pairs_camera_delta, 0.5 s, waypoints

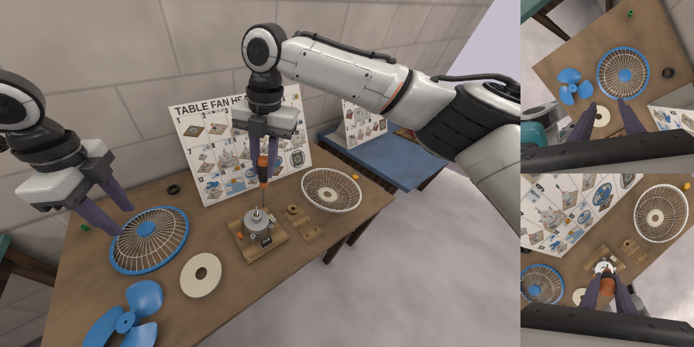R 9 -9 452, 0 73 68, 92 26 -29, 29. L -311 100 388, 0 73 68, -12 -68 73, 50. Base. Camera 567, 0 -73 -68

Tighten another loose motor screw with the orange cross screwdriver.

R: position x=-10 y=+4 z=+26 rotation rx=+0.2 ry=-30.5 rz=-28.3 grip=-29 | L: position x=+0 y=+0 z=+0 | base forward=+0 left=+0 turn_left=+0.0
